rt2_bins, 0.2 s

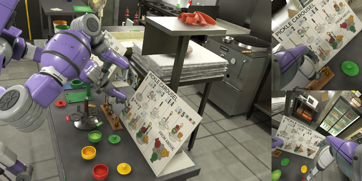R 541 -196 364, 0 0 -100, 100 0 0, 96, tips 15 -12 123, 23 106 124, 6 106 125, -10 40 66. L 586 14 97, 3 1 -100, -100 -6 -3, 38, tips 15 -21 124, 23 -73 125, 7 -74 125, -10 -40 66. Base. Camera 454 -907 748, 19 85 -49, 98 -16 11

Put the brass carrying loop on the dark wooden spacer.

0 128 128 128 128 128 128 0 128 128 128 128 128 128 128 128 128 128 128 128 128 128 113 128 128 128 155 128 128 128 128 128 128 128 128 128 128 128 128 128 128 128
